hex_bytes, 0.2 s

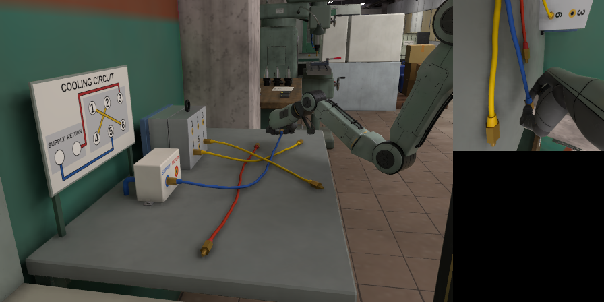R 219 396 1494, 14 63 76, -99 4 15, 4, tips 23 38 128, 24 71 130, 8 53 77, -13 50 68. Base. Camera 1277, -1 30 95, 100 3 0

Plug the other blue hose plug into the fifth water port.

80F8D36BC6F8814708FFF80781A7F48097DB7EB800800800800816802800800800
